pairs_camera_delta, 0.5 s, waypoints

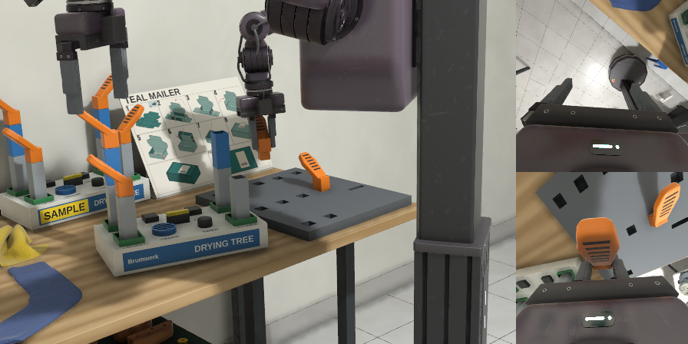R 14 -70 1943, 8 97 22, 96 -13 25, 34. L -225 -106 1122, 4 96 26, 36 -26 90, 110. Base. Camera 616, -4 -96 -26

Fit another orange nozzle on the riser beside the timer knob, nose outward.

R: position x=-13 y=+1 z=-105 rotation rx=+3.1 ry=+31.9 rz=+8.3 grip=-33 | L: position x=+0 y=+0 z=+0 | base forward=+0 left=+0 turn_left=+0.0
